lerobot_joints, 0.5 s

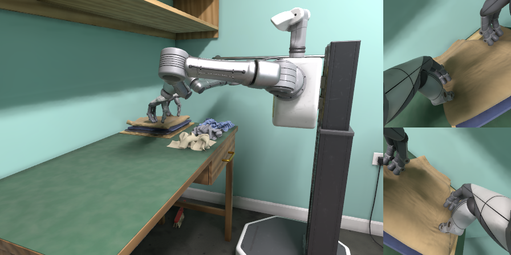R joints 75 49 -75 104 50 -70 72, 727 -115 877, 0 0 -100, 99 11 0, 45, tips 13 18 134, 25 79 135, 6 80 135, -11 80 132. L joints 91 46 -96 106 53 -63 92, 712 69 878, 0 -1 -100, -100 3 0, 29, tips 15 -29 134, 25 -74 135, 7 -74 135, -11 -73 132. Torso joints 608. Base. Camera 10 1204 1171, 40 -88 -25, -91 -41 -1
{"right_j1.pos": 74.8, "right_j2.pos": 48.8, "right_j3.pos": -74.5, "right_j4.pos": 104.1, "right_j5.pos": 49.7, "right_j6.pos": -69.7, "right_j7.pos": 72.2, "right_grip.pos": 44, "right_thumb_x.pos": 13.2, "right_thumb_y.pos": 18.2, "right_thumb_z.pos": 134.3, "right_index_x.pos": 24.9, "right_index_y.pos": 79.3, "right_index_z.pos": 135.3, "right_middle_x.pos": 5.8, "right_middle_y.pos": 79.8, "right_middle_z.pos": 135.0, "right_ring_x.pos": -11.3, "right_ring_y.pos": 80.1, "right_ring_z.pos": 131.5, "left_j1.pos": 91.1, "left_j2.pos": 46.3, "left_j3.pos": -95.6, "left_j4.pos": 106.0, "left_j5.pos": 52.9, "left_j6.pos": -62.9, "left_j7.pos": 91.6, "left_grip.pos": 28, "left_thumb_x.pos": 15.1, "left_thumb_y.pos": -29.4, "left_thumb_z.pos": 133.6, "left_index_x.pos": 25.1, "left_index_y.pos": -74.1, "left_index_z.pos": 135.3, "left_middle_x.pos": 6.6, "left_middle_y.pos": -74.5, "left_middle_z.pos": 135.3, "left_ring_x.pos": -11.3, "left_ring_y.pos": -73.1, "left_ring_z.pos": 131.9, "t1.pos": 607.7, "forward.pos": 0.0, "left.pos": 0.0, "turn_left.pos": 0.0}

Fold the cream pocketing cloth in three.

{"right_j1.pos": 78.6, "right_j2.pos": 51.1, "right_j3.pos": -71.8, "right_j4.pos": 113.2, "right_j5.pos": 53.8, "right_j6.pos": -76.0, "right_j7.pos": 74.9, "right_grip.pos": 44, "right_thumb_x.pos": 13.8, "right_thumb_y.pos": 19.4, "right_thumb_z.pos": 134.3, "right_index_x.pos": 24.9, "right_index_y.pos": 81.1, "right_index_z.pos": 135.3, "right_middle_x.pos": 6.3, "right_middle_y.pos": 82.0, "right_middle_z.pos": 135.0, "right_ring_x.pos": -11.3, "right_ring_y.pos": 82.2, "right_ring_z.pos": 131.5, "left_j1.pos": 95.1, "left_j2.pos": 54.5, "left_j3.pos": -93.8, "left_j4.pos": 116.3, "left_j5.pos": 56.9, "left_j6.pos": -64.3, "left_j7.pos": 89.1, "left_grip.pos": 43, "left_thumb_x.pos": 14.0, "left_thumb_y.pos": -20.5, "left_thumb_z.pos": 133.8, "left_index_x.pos": 25.3, "left_index_y.pos": -80.8, "left_index_z.pos": 135.5, "left_middle_x.pos": 6.6, "left_middle_y.pos": -81.3, "left_middle_z.pos": 135.4, "left_ring_x.pos": -11.3, "left_ring_y.pos": -81.7, "left_ring_z.pos": 131.8, "t1.pos": 609.9, "forward.pos": 0.1, "left.pos": -0.1, "turn_left.pos": 0.0}
